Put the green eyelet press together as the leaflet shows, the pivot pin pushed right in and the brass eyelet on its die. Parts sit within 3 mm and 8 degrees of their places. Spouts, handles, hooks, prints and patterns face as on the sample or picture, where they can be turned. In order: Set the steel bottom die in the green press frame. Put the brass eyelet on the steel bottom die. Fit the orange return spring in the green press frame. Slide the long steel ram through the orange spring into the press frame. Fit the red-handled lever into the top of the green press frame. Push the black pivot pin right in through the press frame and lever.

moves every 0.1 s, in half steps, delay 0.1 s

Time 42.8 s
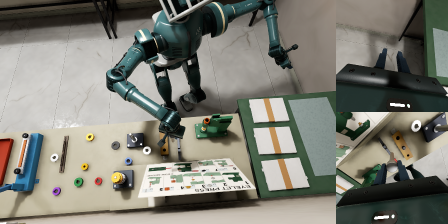C567 R498730317500600500406500534030e436675362 L688769447574567504505500400028e631700510

R556458531500536500500e540466508
R558460530500536500500e542470507
R559464532500538500500e542474507
R560466533499538498500e543474509
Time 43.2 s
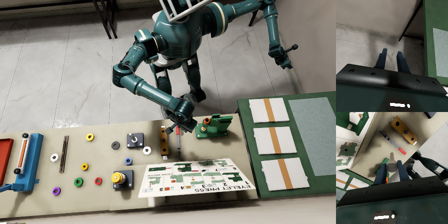C567 R510721324500600500419499559030e445668363 L688769447574567504505500400028e631700510

R560468533499538498500
R561470535500538500500
R561474535500536500500
R564478536500536500500
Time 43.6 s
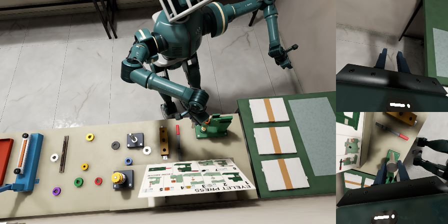C567 R524715332500600500439500580030e455663365 L688770447574567504505500400028e631700510

R563484534500536500500
R559492532500534500500
R551498528499530498500e543490516
R537500521499522498500e531492513
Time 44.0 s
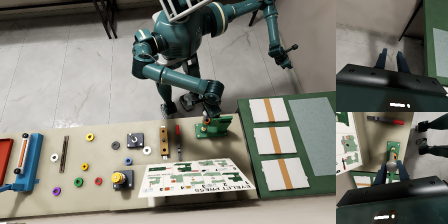C567 R537712339499600500462499593030e467661368 L688770447574567504505500400028e631700510

R521498512500512500500e520496508
R509500506
R503500500500502500500
hold
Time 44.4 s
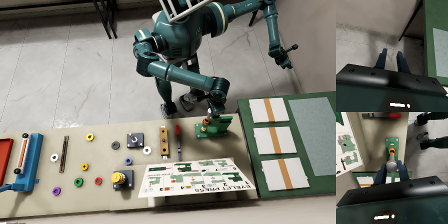C567 R541713342499600500470500595030e472660370 L688770447574567504505500400028e631700510

hold
R498506501
R497512502
R496516501
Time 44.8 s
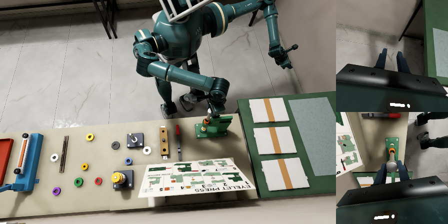C567 R541713342500600500471500596030e471660370 L688770447574567504505500400028e631700510

R497518500
R500526500
R500536500
R500542500
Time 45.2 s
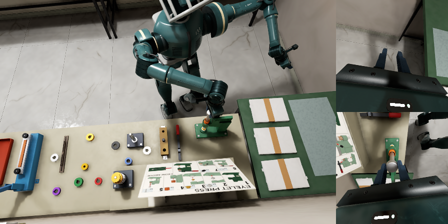C567 R541719342500600500471500596030e471661368 L688770447574567504505500400028e631700510

R500544500
R500548500
R498552501
R500554500e499516491
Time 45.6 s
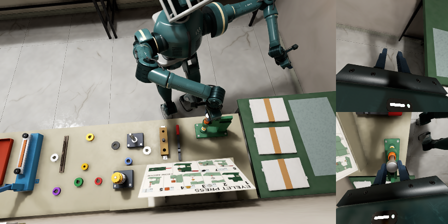C567 R541730342500600500471500596030e470665366 L688770447574567504505500400028e631700510

R500550500500500497500e501512492
R501538502
R500522500500500500500
R498510501
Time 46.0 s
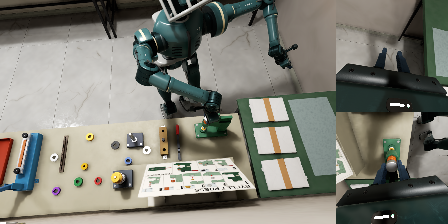C567 R541740342501600500471500596030e470668364 L688769447574567504505500400028e631700510

hold
hold
R500500500500500500511
hold
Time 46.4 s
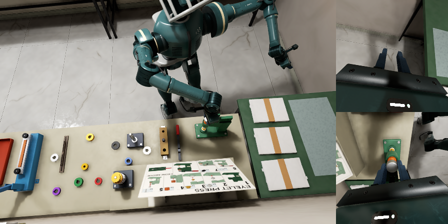C567 R541740342500600500471500596030e470668364 L688770447574567504505500400028e631700510

hold
hold
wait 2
R500490500
R500478500
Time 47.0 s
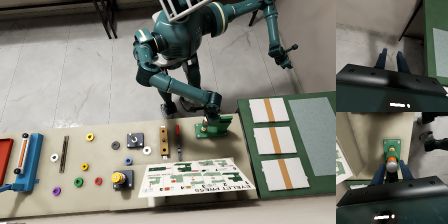C567 R541740342500600500471500596041e470668364 L688770447574567504505500400028e631700510

R497466500500498500500
R493462497500496500500
R484474492500490500500
R471492486500482500493
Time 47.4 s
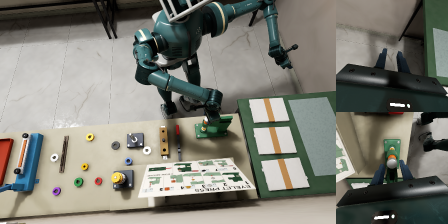C567 R540734341500600500469500595041e469666365 L688770447574567504505500400028e631700510

R459506480498472501500
R454514476498466501500
R454526476500466503500
R456536475500464503500
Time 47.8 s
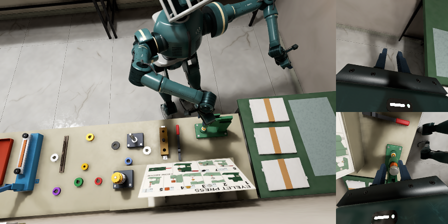C567 R532734337500600499451501587034e462667363 L688769447574567504505500400028e631700510

R459542477498464501500
R463546479500464500500e471520491
R466548480498464501500
R467550481498464501500
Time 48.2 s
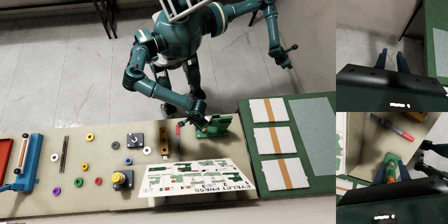C567 R523743332500600499429501571034e455672360 L688769447574567504505500400028e631700510

R469552483498464501500
R470554482498464501500
R471554484498464501500
R471554484498466501500
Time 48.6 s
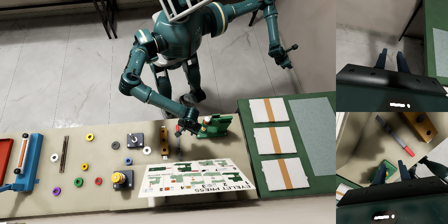C567 R516754328500600497413501549034e450678358 L688769447574567504505500400028e631700510

R472554485498464501500
R474554487498464501500
R475554488500464500500
R475554488500466500500e481540494
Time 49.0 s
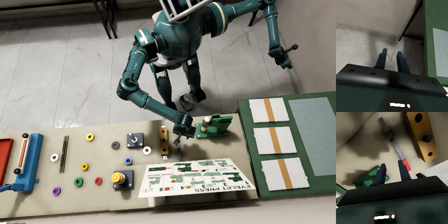C567 R510766325500600496403501523034e446685356 L688769447574567504505500400028e631700510

R476548490498468501500e482536495
R479542491498472501500e486528498
R487530495498482501500
R490518497500490500500
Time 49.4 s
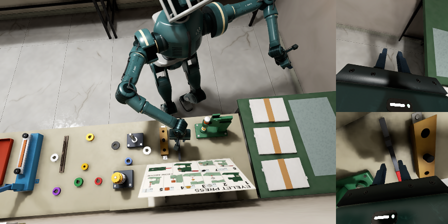C567 R505777323501600496400501499034e442693355 L688769447574567504505500400028e631700510

R494508499500494500500
hold
hold
R502506499
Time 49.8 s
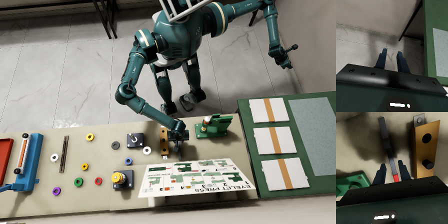C567 R504779322501600496400500493034e442694355 L688769447574567504505500400028e631700510

R502514499
R500524497
R500528497499500498500
R499526498
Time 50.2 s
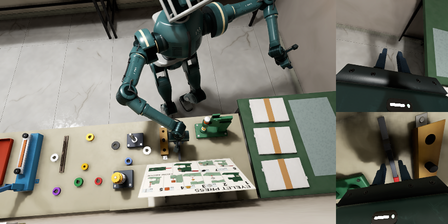C567 R504782322501600496400501494034e443696355 L688769447574567504505500400028e631700510

R500518500
R500510500
hold
hold
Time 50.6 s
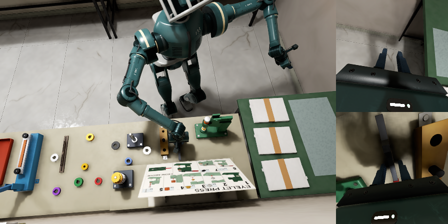C567 R504786322501600495400501494034e443698355 L688769447574567504505500400028e631700510

R500500500500500500476
hold
hold
hold
hold
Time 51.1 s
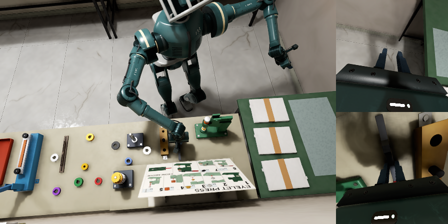C567 R504787322501600495400501494014e443698355 L688769447574567504505500400028e631700510

hold
R500500500500500500495
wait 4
R500488500
R501476502
R502462503500506500500
R501452509500512500500
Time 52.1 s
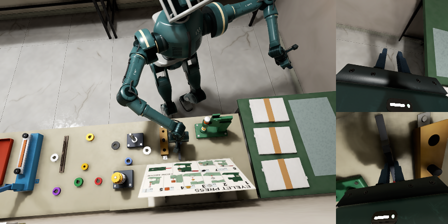C567 R504784322501600495400501493013e442697355 L688770447574567504505500400028e631700510

R504440517500520500500
R507434524502528499500
R512428528502532499500e499456508
R515426528503534500500
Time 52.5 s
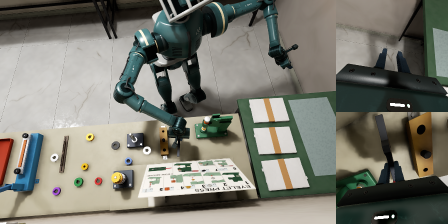C567 R505772325501600495400501508013e440691356 L688769447574567504505500400028e631700510

R521424529503536500500
R525428532502536499500
R529428531502536499500
R533430530502536499500
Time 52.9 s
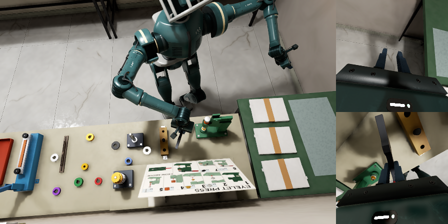C567 R509757332500600496406501535013e441682358 L688769447574567504505500400028e631700510

R538432530502536499500
R542436529502534499500e532460511
R547438528502534499500
R551442528500536500500
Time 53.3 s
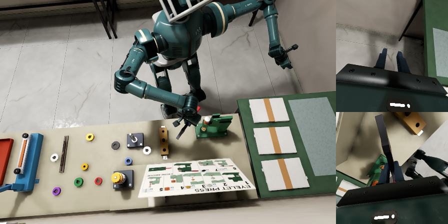C567 R516744337499600497417501556013e446674360 L688769447574567504505500400028e631700510

R557446526502536499500
R563452524502536499500
R567458519502536499500
R571462518500534497500
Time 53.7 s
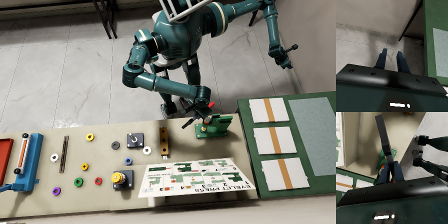C567 R529731344498600498438500579013e457667363 L688769447574567504505500400028e631700510

R575470513500534497500e573486520
R576478508500536500500
R579488501500536500500
R578498496500534497500
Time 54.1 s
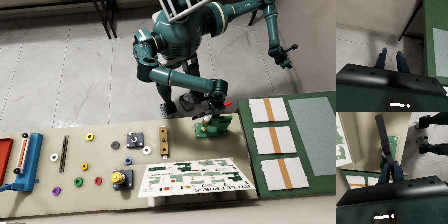C567 R545724347498600499462500593013e474665367 L688770447574567504505500400028e631700510

R569506491500532497500
R557510487500526497500
R541510488499518498500
R524506493500512500500
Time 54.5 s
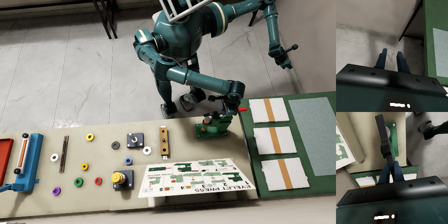C567 R559725345499600500483500599013e490670371 L688770447574567504505500400028e631700510

R510502498
R503498498
R500498500499500498500
hold
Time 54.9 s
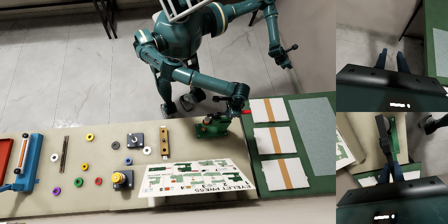C567 R564726344499600500491500600013e495673372 L688770447574567504505500400028e631700510

hold
R499500498
R499504498
R499506498
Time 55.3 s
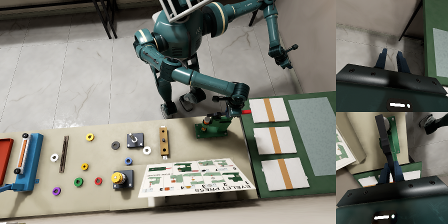C567 R564727344500600500491500600013e494673372 L688770447574567504505500400028e631700510

R499506498
R500506500
R500508500
hold
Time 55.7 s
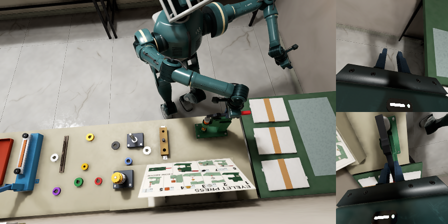C567 R564728344500600500491500600013e494673371 L688770447574567504505500400028e631700510

hold
hold
R501504502
R501514502
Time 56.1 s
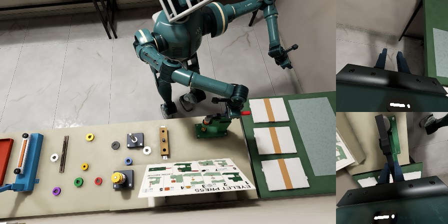C567 R564729344500600500491500600013e494674371 L688770447574567504505500400028e631700510

R500522500
R498524501
R498520501502500499500
R500516500
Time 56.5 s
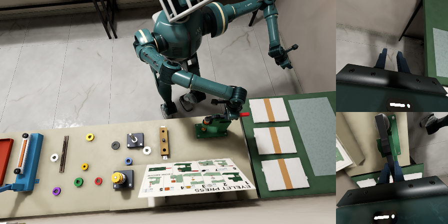C567 R564734344500600500491500600013e494675370 L688770447574567504505500400028e631700510

hold
hold
hold
R501500502499500498515
